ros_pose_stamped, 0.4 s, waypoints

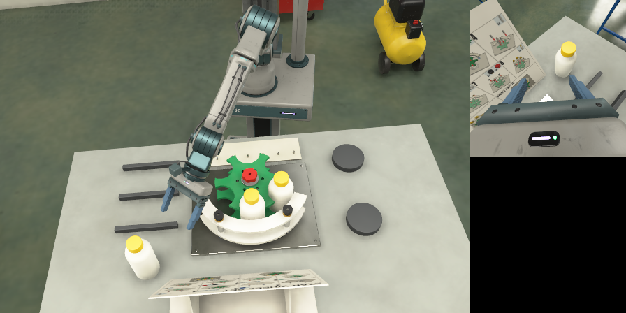R 756 -133 214, 61 -35 -71, -50 -87 0, 86. Base. Camera 1331 177 1259, -60 -14 -79, -14 99 -7
pose: {position: {x: 0.7558, y: -0.1328, z: 0.2136}, orientation: {x: 0.894, y: -0.238, z: 0.367, w: 0.096}}
gripper: {position: 0.0860}
base: {forward: 0.0000, left: 0.0000, turn_left: 0.000}

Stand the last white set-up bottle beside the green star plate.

pose: {position: {x: 0.8268, y: -0.2518, z: 0.1915}, orientation: {x: 0.892, y: -0.242, z: 0.369, w: 0.100}}
